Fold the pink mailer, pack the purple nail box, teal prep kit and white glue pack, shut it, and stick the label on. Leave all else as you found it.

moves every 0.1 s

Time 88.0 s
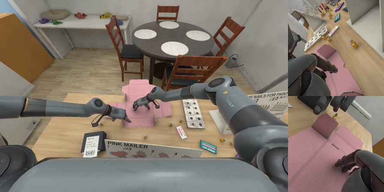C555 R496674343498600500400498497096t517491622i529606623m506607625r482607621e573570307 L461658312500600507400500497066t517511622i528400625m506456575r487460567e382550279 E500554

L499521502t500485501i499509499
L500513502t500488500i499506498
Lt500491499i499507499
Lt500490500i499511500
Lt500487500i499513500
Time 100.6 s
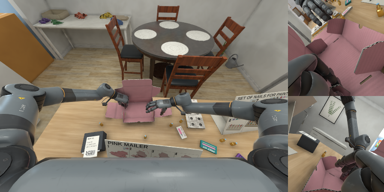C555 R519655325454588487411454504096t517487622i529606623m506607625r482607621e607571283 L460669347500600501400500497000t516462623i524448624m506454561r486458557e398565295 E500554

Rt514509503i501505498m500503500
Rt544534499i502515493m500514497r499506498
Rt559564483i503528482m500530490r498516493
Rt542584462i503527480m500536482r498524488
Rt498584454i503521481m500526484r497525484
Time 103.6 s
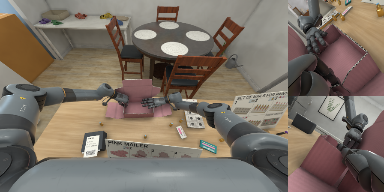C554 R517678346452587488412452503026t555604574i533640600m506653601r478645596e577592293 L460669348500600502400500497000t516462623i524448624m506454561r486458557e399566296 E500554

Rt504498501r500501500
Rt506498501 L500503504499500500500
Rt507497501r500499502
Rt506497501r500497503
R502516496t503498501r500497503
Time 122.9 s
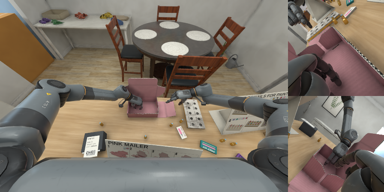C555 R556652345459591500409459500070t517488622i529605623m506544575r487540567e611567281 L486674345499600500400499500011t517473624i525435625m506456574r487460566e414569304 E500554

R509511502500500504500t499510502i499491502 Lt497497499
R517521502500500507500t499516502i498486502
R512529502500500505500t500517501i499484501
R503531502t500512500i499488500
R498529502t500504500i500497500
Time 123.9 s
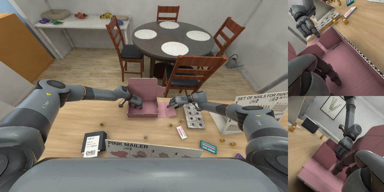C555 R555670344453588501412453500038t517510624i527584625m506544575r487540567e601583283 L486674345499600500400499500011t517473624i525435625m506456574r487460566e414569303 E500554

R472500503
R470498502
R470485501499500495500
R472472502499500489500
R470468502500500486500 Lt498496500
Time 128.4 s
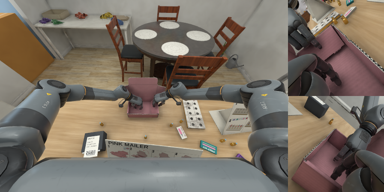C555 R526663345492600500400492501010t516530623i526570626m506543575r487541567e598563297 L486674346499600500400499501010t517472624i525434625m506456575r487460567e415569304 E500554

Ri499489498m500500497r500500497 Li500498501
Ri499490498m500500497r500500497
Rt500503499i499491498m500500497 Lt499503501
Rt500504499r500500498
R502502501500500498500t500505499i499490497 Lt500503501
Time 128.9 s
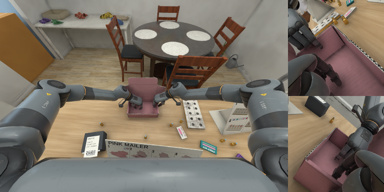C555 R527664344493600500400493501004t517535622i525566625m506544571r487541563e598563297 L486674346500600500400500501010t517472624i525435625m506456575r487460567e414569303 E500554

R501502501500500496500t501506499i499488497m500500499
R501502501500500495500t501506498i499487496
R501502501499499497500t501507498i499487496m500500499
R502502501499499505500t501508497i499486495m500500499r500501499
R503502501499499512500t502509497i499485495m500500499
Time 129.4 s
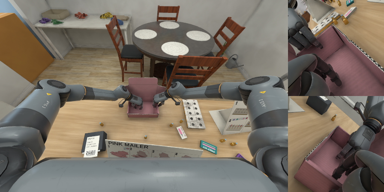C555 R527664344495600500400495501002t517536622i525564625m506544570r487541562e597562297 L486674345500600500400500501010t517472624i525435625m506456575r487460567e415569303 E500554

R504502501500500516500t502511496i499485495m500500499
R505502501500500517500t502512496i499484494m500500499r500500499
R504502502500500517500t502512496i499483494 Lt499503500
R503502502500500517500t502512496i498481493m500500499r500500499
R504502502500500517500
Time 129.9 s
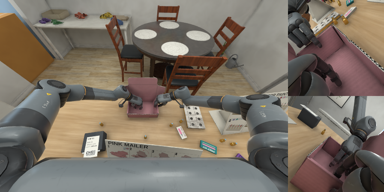C555 R527664344466594500406466501000t517537622i525564625m506544568r487541561e601575289 L486674346500600500400500501011t517473624i525436625m506456575r487460567e414569303 E500554

R503502502500499516500t502514495i498480492m500501499r500500499 Li500496500
Rt502514495i498478492m500501499
R500501502500500502500t503515495i498477491m500500499r500500499
R498502502499500493500e501487506
R497503502499500485500t503517493i498475489m500500499r500501499
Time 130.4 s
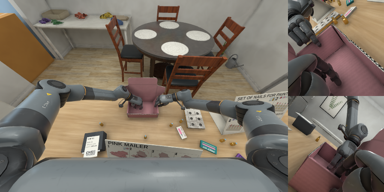C555 R527664344458591500409458501000t517538622i525564625m506544567r487541559e600578288 L486674346499600500400499500011t517473623i525434624m506456575r487460567e414570303 E500554

R497504502500499482500 Lt499502501
R497506501500499482500t503519492i498474488m500500498r500501499 Li500497501
R498510501500500485500
R500515502499500488500t504523490i498474488m500500499r500500499
R501519501499500490500 L499511499
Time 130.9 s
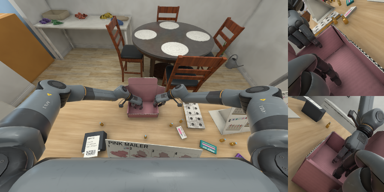C554 R526665345484599500401484501001t517536622i525562624m506544565r486543558e598567295 L486674346499600501400499500011t517472623i525434625m506456575r487460567e415570304 E500554

R502522501500499490500t504525489i498473488m500501499r500500499 Li500498501
hold
Lt501503501
Li500498501
R504522501
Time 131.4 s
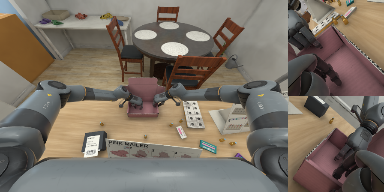C554 R526665346491600501400491501002t517535622i525561623m506545564r486543557e597565298 L486674347500600501400500500011t516473624i525434625m506456575r487460567e415570304 E500554

Rt503523491i498477490r500500499
R504521501t503518494i499482494m500500499 Lt502502500i500498500
Rt502514495i499485495
R504520501t502512497i499488497
Rt501510498i499490498
R504518501t501509498i499490498
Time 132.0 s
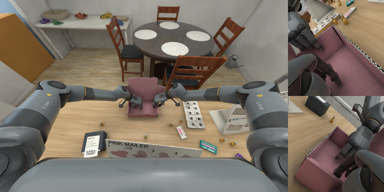C554 R526666345492600500400492500004t516534623i525564625m506545563r486543556e596565297 L486674346500600501400500501011t516473623i525434625m506456575r487460567e415570304 E500554

R504516501t501508498i499490497
R504517501t501507498i499490497 Lt503502501
R503517501
Rt501507498i499491498 Li500499501
hold
R505516501t501507498
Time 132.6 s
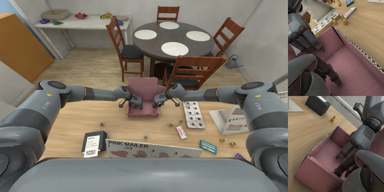C554 R526667345492600501400492500006t516533623i525564624m506546561r486543556e596566298 L486674346500600501400500501011t516473623i525435625m506456575r487460567e415570304 E500554

Rt501507499m500499502 Li500499500
R501502503t501506499i499492498
R503503502499500497500 Lt504501501
R503503501499500496500m500500501
R504497500499500494500r500500501
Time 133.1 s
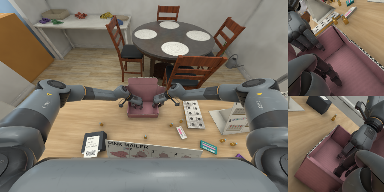C555 R526666344496600500400496500005t517534623i525566625m506545563r486543556e595563298 L486674346500600500400500501011t518473624i525434625m506456575r487460567e414570303 E500554

R503493501499500495500t500504499m500500501 Lt502501501
R503494501500500497500 Lt501502501
Ri499491498 Li500501500
Rm500500501
R502501502 Lt500502501
Rt501505498i499487496m500499501r500500501
Rt502514495i498477492m500499502r500499502
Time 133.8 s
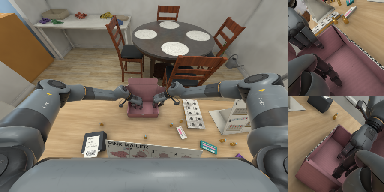C555 R527664344500600500400500500003t517536622i525565625m506544565r486542558e595559299 L486674346499600500400499501011t518472624i525434625m506456575r487460567e415569303 E500554

Rt503524489i497468485m500500501r500500501
Rm500501499r500500499 Lt499502501i500501500
R502501502500500502500t504524490i498469485
R503501502500500507500m500500498
R504501502499499513500t504524489 Lt499503500i500501500
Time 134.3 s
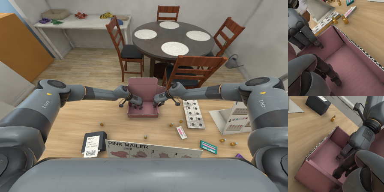C555 R527665344493600500400493501001t516537622i525564625m506545564r487542557e597562298 L486674346499600500400499500010t518472624i525435625m506456575r487460567e415569303 E500554

R505501502499499516500r500501499
R504501502500500517500 Lt498503500
R504501502500500517500
R503501502500500517500 Lt498501500
R502500502500499517500t504520492i498470485 Li500499500
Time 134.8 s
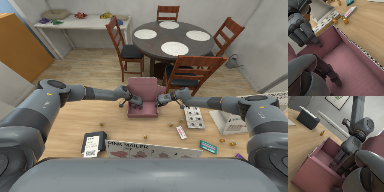C555 R527665344463593500407463501000t516540621i525559624m506545563r486543556e600575289 L486674346499600500400499500011t517474624i525436625m506456575r487460567e414570303 E500554

R502500502500499515500t504521491
R501500502500500509500 Lt498500500
R500500502500500502500 Li500499500
R498500502500499493500
R497501502500499486500 Li500499500
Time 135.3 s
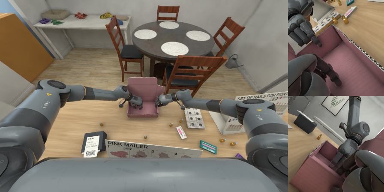C555 R527665344461592501408461500000t516540621i525560624m506545563r486543556e600578287 L486674346499600500400499500011t517473623i525435625m506456575r487460567e414570303 E500554

R497502501499499482500 Lt498500501
R497504501499500482500 Li500498501
R497508501500500486500
R498512501500499489500
R499516501499499490500
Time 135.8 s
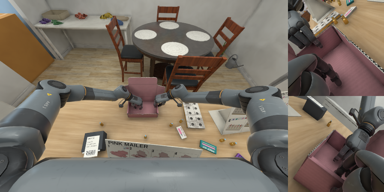C554 R527666345486599501401486501000t516540621i525559624m506545563r486543556e598568295 L486674346499600501400499500010t516472624i525435625m506456575r487460567e414570304 E500554

R499519501499499491500t504523490i498475487
R500519501499499494500
hold
R501519501
hold
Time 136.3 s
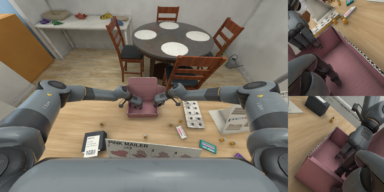C554 R526666346492600501400492501000t516540621i525558623m506545563r486543556e596565298 L486674346499600501400499500011t515473624i525435625m506456575r487460567e414570305 E500554

Rt503521491i498477489 Lt501501500
Rt503515494i499483493
R501519501t502511496i499486495 Li500498500
R501519501t502509498i499489497 Lt502500500
R502518501t502508498i500491497
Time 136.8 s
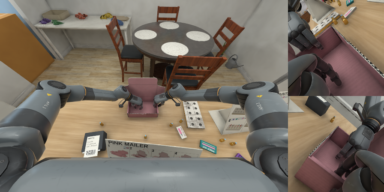C554 R526667345492600501400492500000t516537622i524557623m506545561r486543556e596566298 L486674346500600501400500500011t515472623i525434625m506456575r487460567e414570304 E500554

R502517501499500499500t502507498i500493498
Rt502507498i500495498 Lt502501501
Rt501507499i500496499 Lt503501501
R503516501t501506499
Ri500497499
R503513501498500498500t501503499i500498499m500500502 Li500500501
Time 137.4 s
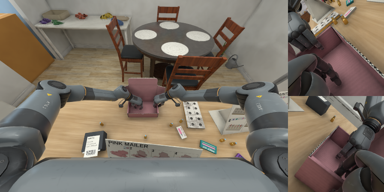C554 R526667345492600502400492500000t517535623i524557623m506545560r486543556e596566298 L486674346500600501400500501010t516472623i525434625m506456575r487460567e415570304 E500554

R502508501498500496500t500500499i500500499m500500501 Lt503502501
R501503501498500495500t500499500i500501500
R501499501498500495500t500498500i500501500 Li500499500
R501485501499500496500t500498500i500502500 Lt503501500
R501468501t500495500i500503500m500500502r500499501
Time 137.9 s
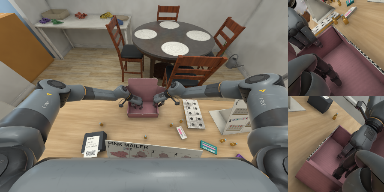C555 R527662344500600501400500500004t516533623i525561623m506545561r486543556e595559299 L486674345500600500400500501011t518473623i525435625m506456575r487460567e414569303 E500554

R508463500 L498498497
R518470498r500500501 L498476497
R529477497t500498501i500501501m500499505r500499504 L499455500t499500500
R538484495t500498501i500502501m500500506r500499505 L499447499t498499500
R543488493t500498501i500503501m500500506r500499505 L490454497t498499500i500501500
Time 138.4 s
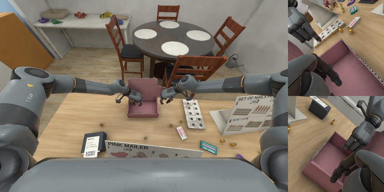C555 R541648342500600500400500501010t516528623i525564624m506545568r487541561e605547292 L485656344500600501400500501012t518473624i525434625m506456575r487460567e409556303 E500554

R543489493m500500506r500499505 L475466497
R531492496m500499505r500499504 L460477497
R512497499m500499504r500499503 L452486497
L448492498
Rm500500502 L448496498
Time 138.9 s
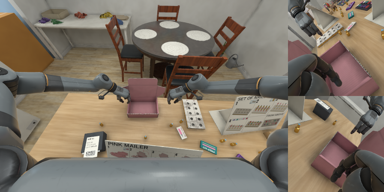C555 R551645340500600500400500500011t516527624i525566625m506544574r487540566e611544285 L462646343500600501400500501011t517473624i525435625m506456575r487460567e395546293 E500554

Rm500500501 L449499498
L450499498
L463499499
L483500500
R500500500 L497501500
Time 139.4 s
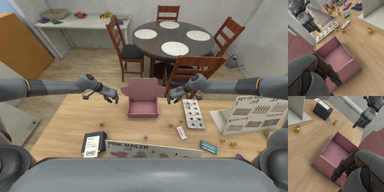C555 R551645340500600500400500500011t516527624i525566625m506544575r487540566e611544286 L444646342500600500400500501011t517473624i525435625m506456575r487460567e387545285 E500554

hold
hold
hold
L500500499
R499499498 L500499498
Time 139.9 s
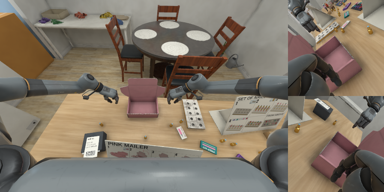C555 R551645340500600500400500500011t516527624i525566625m506544575r487540566e611544285 L444646342500600500400500501011t517473624i525435625m506456575r487460567e386545285 E500554

L500499498
L500499498
R500500499
L500500500
R500500500
Rt500499500i500502501
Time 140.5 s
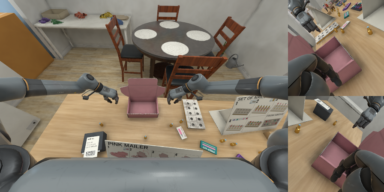C555 R551645340500600500400500500011t516527624i525566625m506544575r487540566e611543285 L444645341500600500400500501011t517473624i525435625m506456575r487460567e386545284 E500554

Rt500491501i501511502m500501509r500499504
Rt500478502i502523502m500509529r500501522
Rt501471500i503533499m500535545r499525548
Rt501472497i502525497m500554537r496552549
Rt501480496i502516496m500547518r495562529
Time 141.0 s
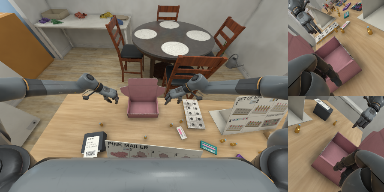C555 R551645340500600500400500500073t517498625i528600626m506576621r486562616e611543285 L444645341500600500400500501011t517473624i525435625m506456575r487460567e386545284 E500554

Rr496543506
Rt500495499m500514500
Rr499507498
Li500499500
Lt499506501i501491501m500500506r500501502
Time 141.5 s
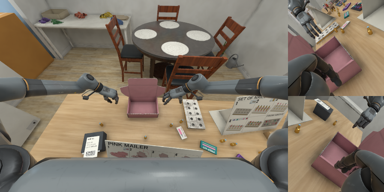C555 R551645340500600500400500500096t517487622i529603625m506606625r482606621e611543285 L444645341500600500400500501011t517473624i525435625m506456575r487460567e386545284 E500554

Lt499519502i502479502m500492527r500500518
Lt500531500i503467500m500465545r500486542
Lt501532497i503469497m500441539r497453550
Lt501522496m500448520r495440534
Lr496454511
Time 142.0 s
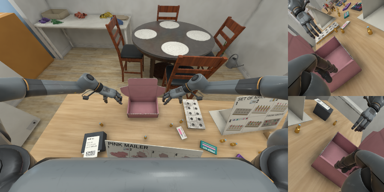C555 R551645340500600500400500500096t517487622i529603625m506607625r482607621e611543285 L444645341500600500400500501092t517508623i529396624m506404625r484420623e386545284 E500554

Lm500489499
Lr499488498
Lm500498500
hold
hold
